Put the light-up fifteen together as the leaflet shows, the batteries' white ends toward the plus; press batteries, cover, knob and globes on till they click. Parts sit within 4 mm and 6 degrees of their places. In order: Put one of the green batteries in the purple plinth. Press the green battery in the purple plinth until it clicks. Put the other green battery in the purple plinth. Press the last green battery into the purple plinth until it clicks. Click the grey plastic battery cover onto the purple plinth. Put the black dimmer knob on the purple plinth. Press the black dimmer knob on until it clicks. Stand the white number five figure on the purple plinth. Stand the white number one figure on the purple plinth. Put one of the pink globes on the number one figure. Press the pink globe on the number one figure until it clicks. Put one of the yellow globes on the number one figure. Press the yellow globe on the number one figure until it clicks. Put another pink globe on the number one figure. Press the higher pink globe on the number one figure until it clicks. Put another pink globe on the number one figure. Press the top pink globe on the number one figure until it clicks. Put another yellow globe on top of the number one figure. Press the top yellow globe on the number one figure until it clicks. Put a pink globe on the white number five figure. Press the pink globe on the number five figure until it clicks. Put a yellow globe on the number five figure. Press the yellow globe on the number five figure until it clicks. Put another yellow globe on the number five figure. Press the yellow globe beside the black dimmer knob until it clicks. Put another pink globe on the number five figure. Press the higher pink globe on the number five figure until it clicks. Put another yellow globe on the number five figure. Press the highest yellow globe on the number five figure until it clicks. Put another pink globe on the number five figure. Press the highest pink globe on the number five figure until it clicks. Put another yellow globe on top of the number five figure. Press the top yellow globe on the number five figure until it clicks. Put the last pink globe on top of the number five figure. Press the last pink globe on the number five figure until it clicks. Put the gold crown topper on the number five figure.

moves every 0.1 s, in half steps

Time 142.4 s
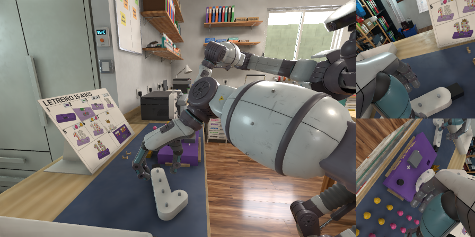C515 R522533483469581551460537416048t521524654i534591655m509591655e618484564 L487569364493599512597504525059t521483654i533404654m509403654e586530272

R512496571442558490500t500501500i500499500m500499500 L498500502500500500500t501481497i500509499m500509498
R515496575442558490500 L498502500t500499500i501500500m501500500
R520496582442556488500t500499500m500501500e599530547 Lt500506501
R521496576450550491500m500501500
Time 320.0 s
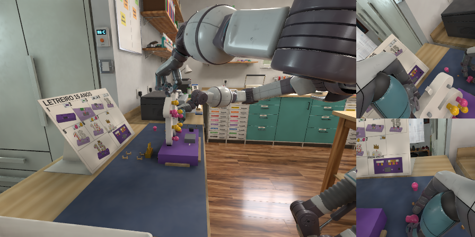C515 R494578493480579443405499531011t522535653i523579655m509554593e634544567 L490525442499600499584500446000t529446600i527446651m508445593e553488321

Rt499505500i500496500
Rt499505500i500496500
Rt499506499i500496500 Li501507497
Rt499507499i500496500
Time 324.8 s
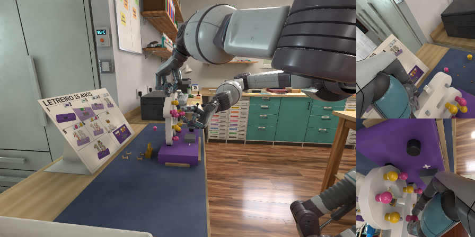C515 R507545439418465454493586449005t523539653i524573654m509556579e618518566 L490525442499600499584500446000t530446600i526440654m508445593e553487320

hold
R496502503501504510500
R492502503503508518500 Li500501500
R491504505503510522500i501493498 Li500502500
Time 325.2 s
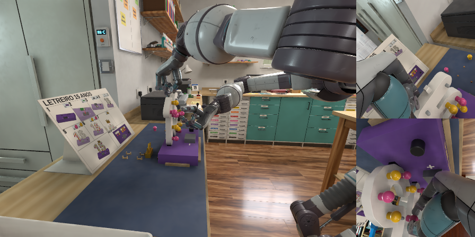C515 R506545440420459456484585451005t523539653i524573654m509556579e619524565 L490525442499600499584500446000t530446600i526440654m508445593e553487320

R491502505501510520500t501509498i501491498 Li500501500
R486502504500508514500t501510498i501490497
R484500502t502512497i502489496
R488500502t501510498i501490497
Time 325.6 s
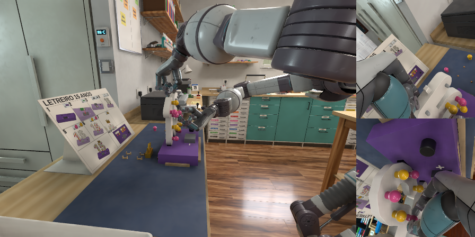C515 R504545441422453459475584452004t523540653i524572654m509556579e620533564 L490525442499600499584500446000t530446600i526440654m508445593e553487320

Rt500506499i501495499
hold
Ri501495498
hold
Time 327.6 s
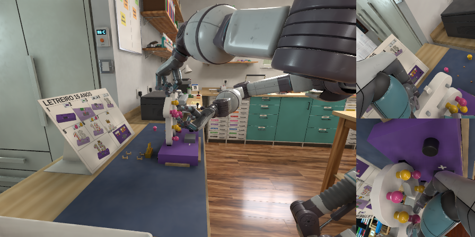C515 R502545441422453459475584452015t522533653i523580654m509555582e619533563 L490525442499600499584500446000t530446600i526441653m508445593e553487320

R502500500t500501500
R514500500m500501505 Li500501500
R526500496497502496500t500501500m500500503 Li500501500
R531498490484508486500m500500503 Li500501500
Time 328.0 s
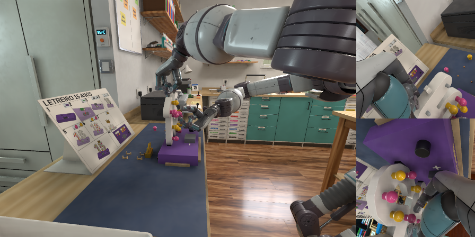C515 R506545441420454461476584451014t522534653i523582654m509555590e620533564 L490525442499600499584500446000t530445600i526441654m508445593e553487320

R530496482466516473500m500500503
R519496477452522460500 Li500501500
R507496475447526453500m500500502 Li500501500
R501494476443528452500
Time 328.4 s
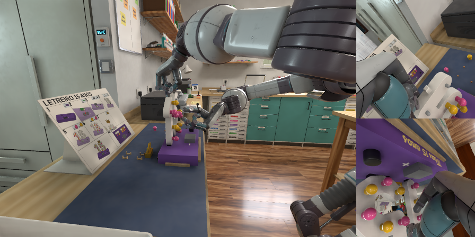C515 R509545438406468486487570430014t521534653i523582654m509555592e617539560 L490525442499600499584500446000t530445600i526440654m508445593e553487320

R501492478443528452500
R501490478443528452500
R499490480445528453500e458520461
R498492484454522462500
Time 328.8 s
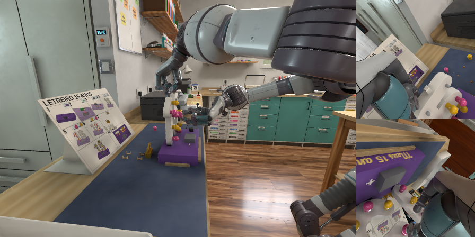C515 R508545434401508514489535407014t521534653i523582654m509554593e609546552 L490525442499600499584500446000t530445600i526440654m508445593e553487320

R496494488468516472500
R497496496484510484500
hold
hold
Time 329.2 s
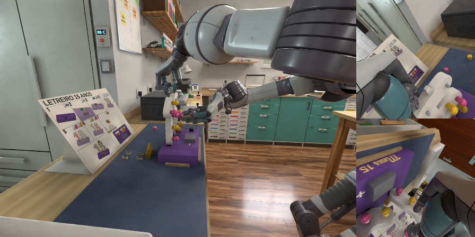C515 R508545433404519519487525404014t521534653i523582654m509554593e606547549 L490525442499600499584500446000t530445600i526440654m508445593e553488320

R500500500
hold
R496500499
R492500501
R488498502
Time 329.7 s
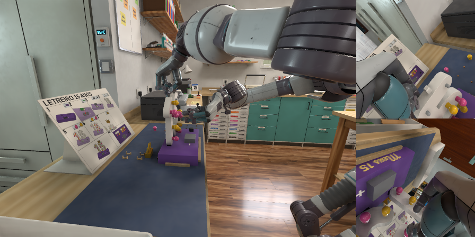C515 R507545433404519519487526404014t521534653i523582654m509554593e605547548 L490525442499600499584500446000t530445600i526440654m508445593e553488320

R484498502
R480498503
R478500503
R478502503 Li501503499
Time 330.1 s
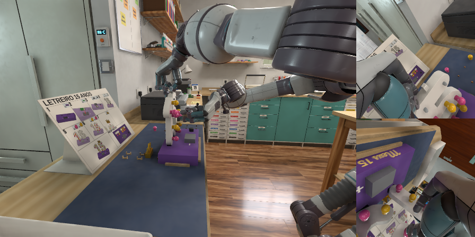C515 R505544433404519519486526404015t521533653i523582654m509554593e605546548 L490525442499600499584501446000t530445600i525434656m508445593e553488320

R478502503498498500500
R478504503t500502500
R482504503 Li501508498
R496506503 Li501511497
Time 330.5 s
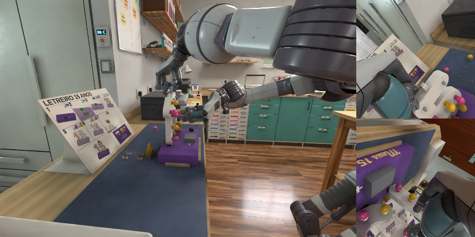C515 R505544433404518520485525404015t522533653i523582654m509554593e604547547 L490525442499600499584501446000t530445600i525433656m508445593e553488320

R510506501
R520506497t500502499 Li502510497
R526502496 Li502510497
R522500497t501500500 Li501503499
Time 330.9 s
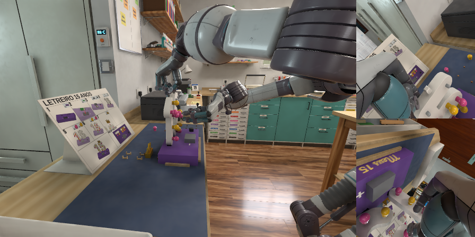C515 R509545433403518518487525404012t521536653i523582654m509554593e606548548 L490525442499600499584500446000t530445600i527443653m508445593e553488320

Rt500499500 Li500499500
Li499498501
Rt500499500
Li499499500
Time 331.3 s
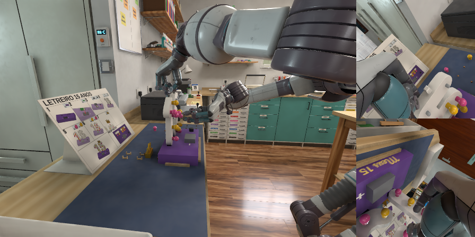C515 R510545433403519518487525404013t521535653i523582654m509554593e606548549 L490525442499600499584500446000t530445600i526441653m508445593e553488320

hold
R510502511497502496500t500498500i500502500 Li500499500
R526506529492508489500 Li500501500
R540510557482516476500 Li500502500
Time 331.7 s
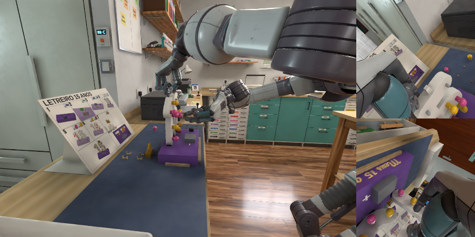C515 R514546437405525521485522404016t521533653i523583654m509555593e609548551 L490525442499600500584500446000t530445600i526440654m508445593e553488320

R549516588470524462500e560476554 Li500501500
R539518608460530449500
R518518615456534444500 Li500499500
R496518616455536442500
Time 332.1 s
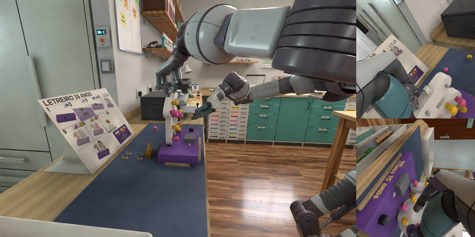C515 R521552460427563527467502406016t521533653i523584654m509555593e622542562 L490525442499600499584501446000t530445600i526440654m508445593e553488320

R478520618455538440500
R461520621455536442500
R445520623458534445500
R435522624460532447500e499484504
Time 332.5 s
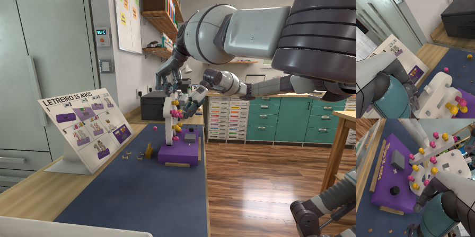C515 R514557485466593515443492418016t521533653i523584654m509555593e630537568 L490525442499600499584501446000t529446600i526440654m508445593e553488320

R429522623463532451500e483490494
R420522618465530454500e463498481
R410520610468526458500e441502468
R405524596473522465500
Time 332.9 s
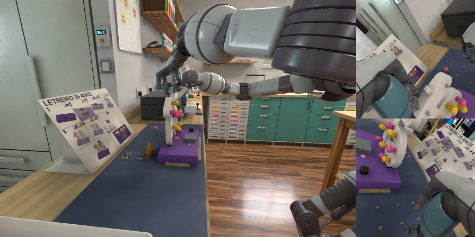C515 R501561506497600495427494432016t521533653i523584654m509555593e622536564 L490525442499600499584501446000t529446600i526440654m508445593e553487320

R400528579480518473500
R419538554489512481500
R453554527497508492500
R481558511502504500500
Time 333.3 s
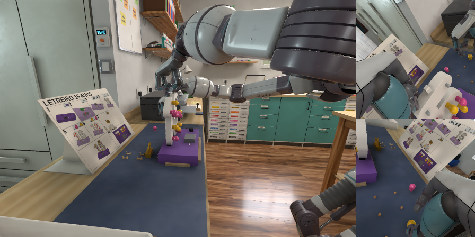C515 R485572518511598482420498440016t521533653i523584654m509555593e608537554 L490526442499600499584500446000t529446600i526440654m508445593e553487320

R496546503
R500526498
R500512498
hold
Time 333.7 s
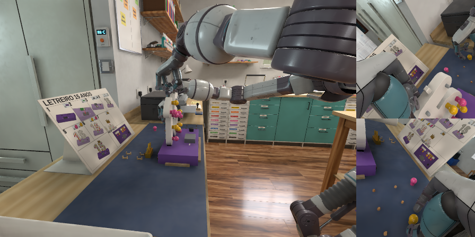C515 R485577519510598483420498440016t521533653i523584654m509555593e608540553 L490525442499600499584500446000t529446600i526440654m508445593e553488320

hold
hold
Rt500503500i500498500
Rt500504500i500497500
Rt500504500
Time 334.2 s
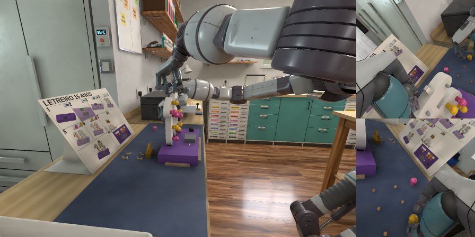C515 R485577518510598483420498440013t522535653i523582654m509555593e608540553 L490525442499600499584500446000t529446600i526440654m508445593e553488320

Rt500504500i500497500
Ri500497500
Rt500503500i500497500
Rt500503500i500497500
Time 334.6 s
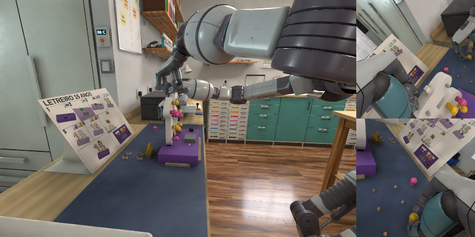C515 R484577518510598483420498440008t522539653i523578654m509555593e608540553 L490525442499600499584500446000t529446600i526440654m508445593e553488320

Ri500497500
Rt500499500i500501500
Rt500504499i501496499m500500499
Rt501510497i502490497m500499496
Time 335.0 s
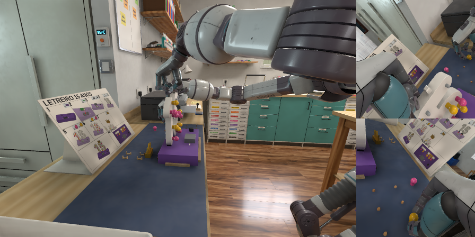C515 R484577518510598483420498440006t522540653i524577654m509555593e608540553 L490525442499600499584500446000t529446600i526440654m508445593e553488320

Rt501514496i502486496
R500494500m500499496
R500482500i502487496m500500496
R513464494503498504500t501512497m500500496e512482516
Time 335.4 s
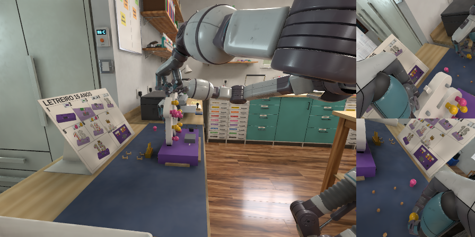C515 R485574518510598483420498440003t522542652i524576654m509554587e608540553 L490525442499600499584500446000t529446600i526440654m508445593e553488320

R538448483508494511500m500500496
R566448466513490522500m500500496
R588460449519486534500
R600472435522482541500m500500496
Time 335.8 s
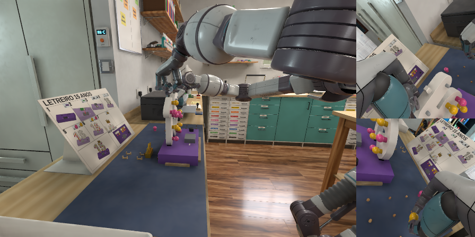C515 R498564511491600496426491433003t522542652i524576654m509554583e621537563 L490525442499600500584500446000t529446600i526440654m508445593e553488320

R600472421527478547500e603488554
R594466410532474554500
R580456396534472558500m500501498
R565454386534470558500
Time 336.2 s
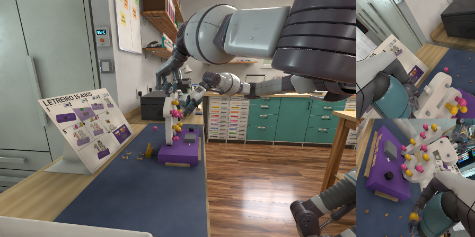C515 R515555491452586515446484418003t522542652i524576654m509554580e640535573 L490525442499600499584500446000t529446600i526440654m508445593e553488320

R542448383532472556500
R524446382530474552500
R511444381527476551500
R504444382527476549500
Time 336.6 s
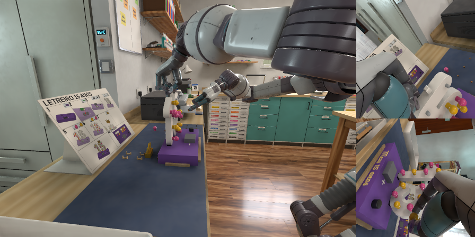C515 R518542466420557520468487406003t522542652i524576654m509555579e635541569 L490525442499600499584500446000t529446600i526440654m508445593e553487320

R494444386527478547500e427532454
R482444389527480545500e420528447
R468450402524482541500e421522444
R458460419519484534500
